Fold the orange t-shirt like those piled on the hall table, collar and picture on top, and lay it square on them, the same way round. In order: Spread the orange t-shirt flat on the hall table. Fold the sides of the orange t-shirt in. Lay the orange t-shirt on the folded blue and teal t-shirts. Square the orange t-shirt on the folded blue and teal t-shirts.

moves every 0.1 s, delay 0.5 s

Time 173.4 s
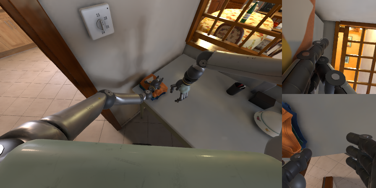C556 R564641343485599502552510415057t500462645i523536647m500536647r477536647e624545290 L545654397553509584505400507000t500481644i523491655m500471658r477491655e455598308 E503556

R518495490501505501500t500495500i500504500m500504500r500504500 L500485498m500520498
R518495490501506501500t500498500i500501500m500501500r500501500 L500485497
R518495491501506501500t500495500i500504500m500504500r500504500 L500484495t500488491m500521499
R517495491501505501500t500499500i500501500m500501500r500501500 L502483492499500500500t500489491
R517495491501505501500t500496500i500505500m500504500r500504500 L503483491t500490490m500521499
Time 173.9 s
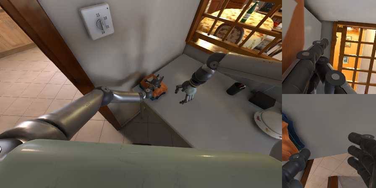C556 R573639339483598505545512411063t500459645i523540647m500540647r477540647e632546281 L545649397553509585505400507000t500478643i523491655m500468658r477491655e451594311 E503556

R517496490501506501500t500498500i500502500m500502500r500502500 L503484490t500489489
R517496490501506501500t500495500i500505500m500505500r500505500 L504486489500500500500t500488488m500519499
R517496491501505500500t500498500i500501500m500502500r500502500 L504487489t500486487
R517496491501505500500t500495500i500504500m500504500r500504500 L504491488t500485485m500517499
R516496491501506501500t500498500i500502500m500502500r500502500 L505493488499500500500m500516499
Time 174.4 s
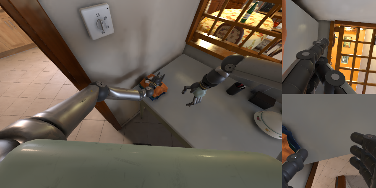C556 R583637334481598508535515407070t500455645i523543647m500543647r477543647e638546269 L546641395552510585505400508000t500478642i523491655m500466658r477491655e447589315 E503556

R516496492501506502500t500495500i500505500m500505500r500505500 L505494488499500501500t500483483
R516497492501506502500t500499500i500501500m500501500r500501500 L505494487499499501500
R516497492500506503500t500496500i500504500m500504500r500504500 L507495486t500485486m500515499
R516497492500506504500t500499500i500501500m500501500r500501500 L508495485499500501500t500487487
R517497492500507505500t500495500i500504500m500504500r500504500 L507495484498500501500t500487488m500514499e504496502
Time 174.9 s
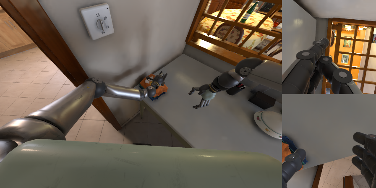C556 R593635329481597512524517405079t500451645i523547647m500547647r477547647e643547257 L549635389552510585505401509000t500480641i523491655m500468658r477491655e445586316 E503556

R516497492499507505500t500498499i500501499m500501499r500501499 L507495483t500487488m500509500
R515497492499507505500t500495499i500504499m500504499r500504499 L508495482499499501500
R515498492499507504500t500499500i500501500m500501500r500501500 L508496482499499501500t500487489
R515497492500507504500t500496500i500504500m500504500r500504500 L509496482499500500500m500511498
R515497493500508505500t500500501i500500501m500500501r500500499 L510496480498500500500m500511498
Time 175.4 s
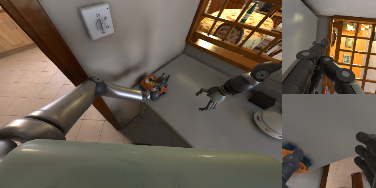C556 R602634326476596516512519403086t500448645i523551647m500551647r477551647e645548246 L553632382551513585507401511000t500483642i523491655m500469658r477491655e446585317 E503556

R515497493499507505500t500497500i500503500m500503500r500503500 L510496479499499501500t500488490m500512498
R515498493499507505500t500494500i500506500m500506500r500506500 L510497479499499501500t500486490m500508498
R514498494500507505500t500491500i500509500m500509500r500509501 L510498480t500486490
R512498494500506504500t500489500i500511500m500511500r500510500 L510498481499499500500t500487490m500505498
R510498494500505503500t500490500i500511500m500511500r500511500 L509498482m500506499
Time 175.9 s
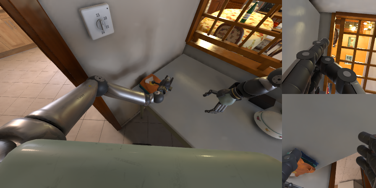C556 R612633322470594518496518402094t500443645i523555647m500555647r477555647e646549237 L558630372551516585508401514000t500483641i523491655m500469658r477491655e450584317 E503556

R509498495499505503500t500492501i500510500m500509500r500509500 L507498483499500501500t500491492m500508499
R508499496499504503500m500506500r500507500 L506499485t500490491
R506499497500503502500t500495500r500503500 L505499488t500492493m500509499
R504499497500503502500 L504499490t500492492m500511499
R503499497 L503498492499500500500t500490491m500510500
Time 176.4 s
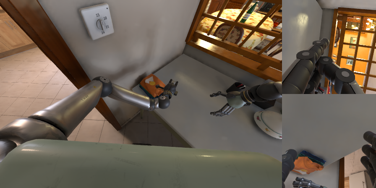C556 R619632319464591522483516403115t500434645i523566647m500566647r477565647e646549230 L564629362549519585509402516000t500478638i523491655m500469657r477491655e456585316 E503556

R502499498t500499499 L501499495m500509500
R500498499500501500500 Lt500492493m500511500
Lt500491492m500511500
Lt500492493m500510500
Lt500490491m500510499
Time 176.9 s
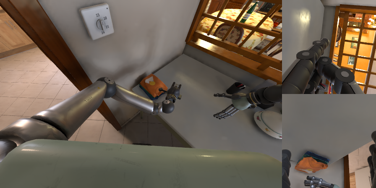C556 R623632318461589523475514404126t500425646i523574647m500574647r477574647e646550228 L567629355549520585510402517000t500477637i523491655m500469656r477491655e460585315 E503556

Lt500492493m500510499
hold
Lt500491492m500510499
Lt500492493
Lt500491492m500511499
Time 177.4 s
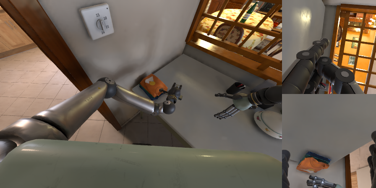C556 R624632318461589524474514404126t500425645i523574647m500574647r477574647e646550228 L568629355549521585510402518000t500477638i523491655m500467657r477491655e460585315 E503556

Lt500492493
Lt500491491m500509500
Lt500489489m500510500
Lt500492492m500511500
Lt500492492m500511500
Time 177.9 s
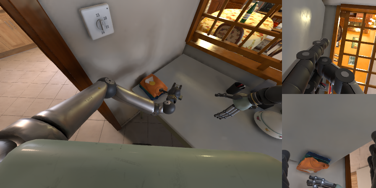C556 R624632318461589524474514404126t500424645i523574647m500574647r477574647e646550228 L568629355549521585510402518000t500477637i523491655m500468657r477491655e460585315 E503556

hold
Lt500493493m500510499
Lt500491492
Lt500492493
Lt500492494
Lt500491493m500511499
Lt500492494m500510499
Lt500491493m500511498
hold
Lm500510499
Lt500494494
Lt500494494
Lt500492493m500511500
Lt500494494
Lt500493493m500511500
Lt500492493m500511500
Lt500494494m500513499
Lm500511499
Lt500492493m500512499
done
